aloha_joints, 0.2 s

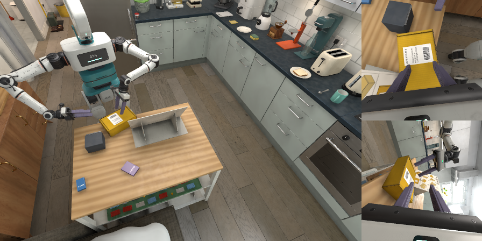R joints 76 82 -124 110 -158 -45 -39, 381 -193 928, 37 92 -13, 35 -1 94, 50. L joints 75 34 -86 109 -100 65 -9, 426 6 889, 6 -42 -90, -99 -14 -1, 70. Torso joints 374. Base. Camera 1485 -149 1913, -53 37 -76, 55 83 2
[1.301, 0.595, -1.499, 1.895, -1.747, 1.128, -0.155, 0.55, 1.319, 1.429, -2.158, 1.914, -2.764, -0.783, -0.689, 0.39, 0.374, 0.000, 0.000, 0.000]

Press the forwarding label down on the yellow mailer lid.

[1.304, 0.744, -1.465, 1.923, -1.660, 1.143, -0.292, 0.55, 1.320, 1.429, -2.157, 1.911, -2.766, -0.790, -0.686, 0.55, 0.374, 0.000, 0.000, 0.000]
